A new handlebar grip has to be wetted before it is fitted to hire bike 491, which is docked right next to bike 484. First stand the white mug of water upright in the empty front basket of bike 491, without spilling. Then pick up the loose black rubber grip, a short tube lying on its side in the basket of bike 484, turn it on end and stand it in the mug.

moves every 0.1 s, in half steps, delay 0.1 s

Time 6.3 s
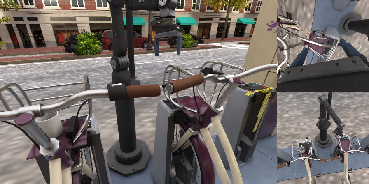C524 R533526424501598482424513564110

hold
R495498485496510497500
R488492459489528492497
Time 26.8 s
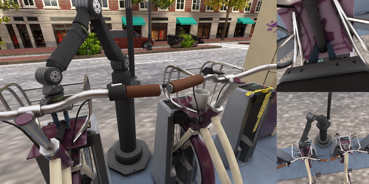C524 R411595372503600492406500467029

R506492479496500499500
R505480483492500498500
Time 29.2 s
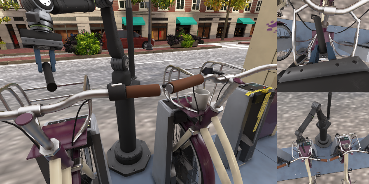C524 R422525365509591461429478433026

R624468504478462516500
R629480505478464516500
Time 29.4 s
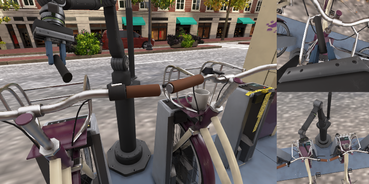C524 R435521365509589454441468426026

R627486507478464516500
R627486509478466516500
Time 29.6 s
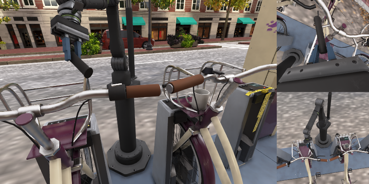C524 R449519366510585449453459422026

R629486509480466519500
R628486511482466521500
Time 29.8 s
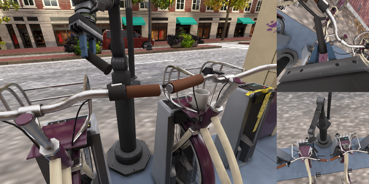C524 R463518367510582444466450420026

R626486514481466523500
R627488519483466525500
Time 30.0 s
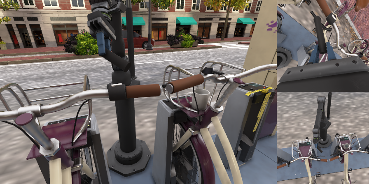C524 R476517368511579440481442421026

R626490523484466528500
R624492524486466530500
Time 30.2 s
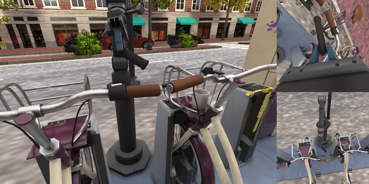C524 R489516371510576436497436423026

R623490530486466532500
R621492536488466532500
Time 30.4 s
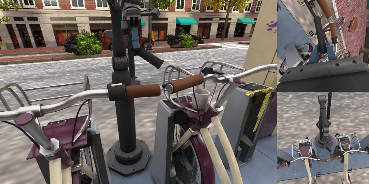C524 R502514374509574434514433427026

R623494540491466535500
R618496541493466537500
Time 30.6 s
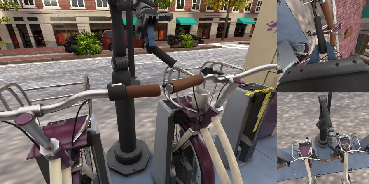C524 R515514378508573432531433432026

R619496548494464540500
R616498551496464542500
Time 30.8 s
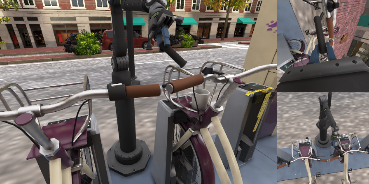C524 R528513383506572431550438440026

R614500553498466542500
R613500557500466543500
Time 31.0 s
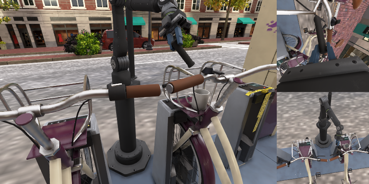C524 R540513389503572431566446447026

R613500559500464543500
R613502559502464543505
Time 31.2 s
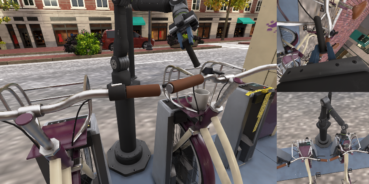C524 R552513396501572431580458457026

R609508558502466541500
R609520558504464544500
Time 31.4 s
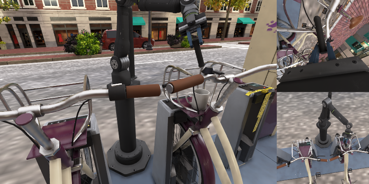C524 R564514402498573431591472468026

R589550546503468537500
R571584534504472533500
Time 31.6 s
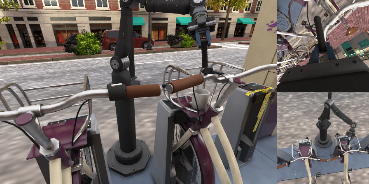C524 R574518407495573432597487479026

R537602519504482523500
R515606509502488513500
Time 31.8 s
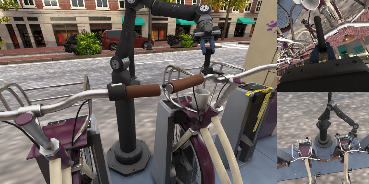C524 R579529410493573432599496486025

R502588502501492506500
R500562500501496504500
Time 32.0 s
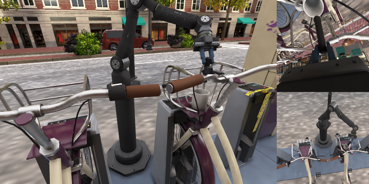C524 R579539410494573432599499489025

R500532500
hold
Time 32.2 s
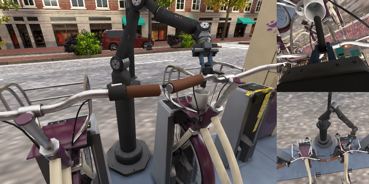C524 R579543410493573432599500490025

hold
R498500500
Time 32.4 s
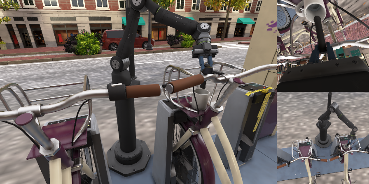C524 R579543410493573432599500490025

R498504500
R500524500498500502500
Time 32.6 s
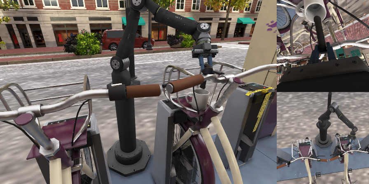C524 R579543410493573432599500490025

R502548500496500501500
R502564502
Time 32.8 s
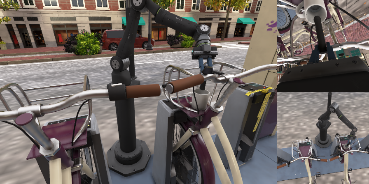C524 R579548410493572431599500490025

R499572504498500500500
R499576504
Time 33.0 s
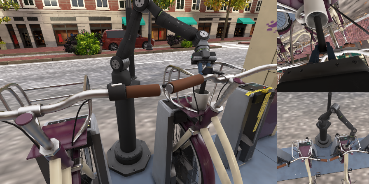C524 R579556410493572430599500490025

R500568502
R500554502
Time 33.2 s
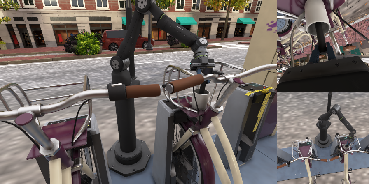C524 R579564410493571430599500490025

R500538502
R502528502
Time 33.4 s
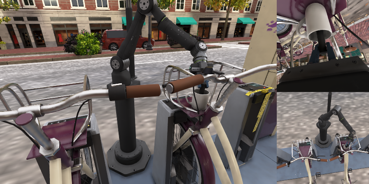C524 R579568411493571430599500490025

R502524502
R500514502
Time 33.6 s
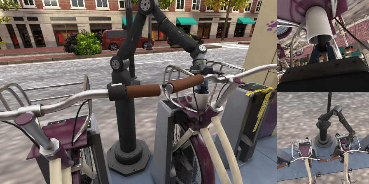C524 R579570411493571430599500490025

hold
hold
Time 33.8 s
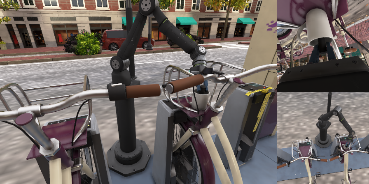C524 R579571411493571430599500490025

hold
R500500500500500500520
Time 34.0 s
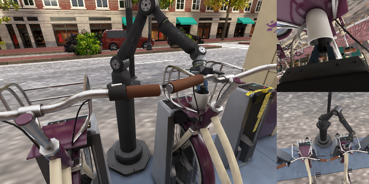C524 R579571411493571430599500490025

hold
hold
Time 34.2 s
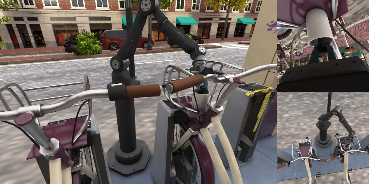C524 R579571411493571430599500490029

hold
hold
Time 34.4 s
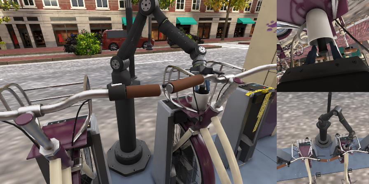C524 R579571411493571430599500490045

hold
R500490498
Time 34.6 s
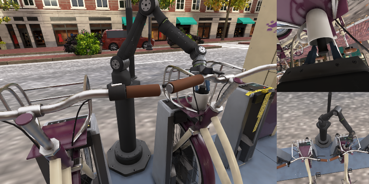C524 R579571411493571430599500490045

R500470498
R500452500500500500503
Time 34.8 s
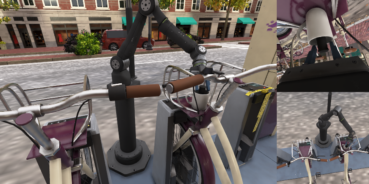C524 R579568411493571430599500490045

R500442500
R500432502500500500514
